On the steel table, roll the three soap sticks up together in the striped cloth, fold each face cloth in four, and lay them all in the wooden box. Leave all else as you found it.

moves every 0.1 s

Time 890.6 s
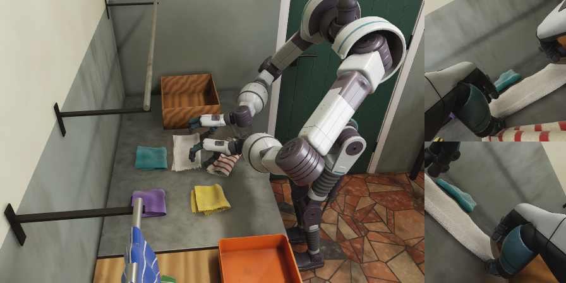C537 R483765620445579528417446489045t521525653i530590655m506590654e583723713 L489763570447584511584554495044t522475653i530410655m506410654e570679464

R503494500500500497500 L504494501500500498500
R503493500500500497500 L502493501500500497500
R502492500500500497500 L501492500500500496500
R500490500501500496500 L500489500500500496500
R499487500501500495500 L499487500499500495500
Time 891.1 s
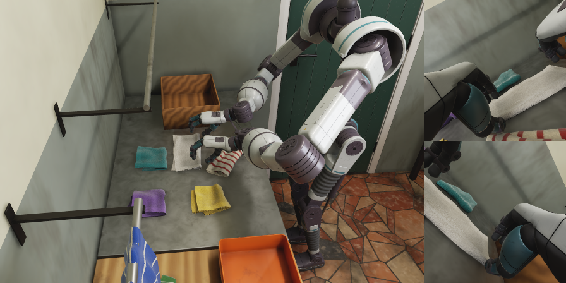C537 R485761620450582528414451488044t521526653i530590655m506590654e582722714 L490759571451587511587549495044t522475653i530410655m506410654e569675462

R498483500501500494500 L499484500500500494500e494482497
R498482500501500493500 L499482501500500493500
R499482499501500492500e486492500 L498481500500500492500
R500483500501500493500 L499482501499500492500
R499484500500500494500 L499485500499500494500
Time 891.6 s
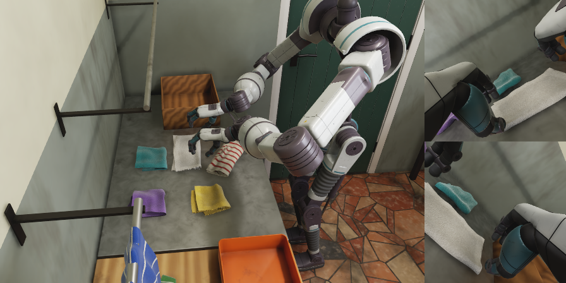C537 R485752620460587530408462487044t521526653i530590655m506590654e576718714 L490750571462592510592538495044t522475653i530410655m506410654e566666461

R499489500500500495500 L499488501500500496500
R499494499
R500497499 L500497500500500499500
hold
hold
